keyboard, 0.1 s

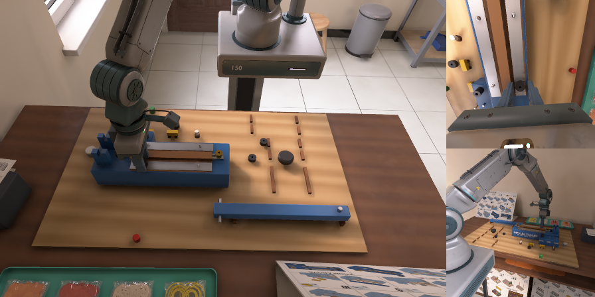R -174 550 408, 0 100 0, 0 0 -100, 30. Base. Camera 646, 2 77 63, 100 -3 0

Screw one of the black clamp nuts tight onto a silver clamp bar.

> e4 x19
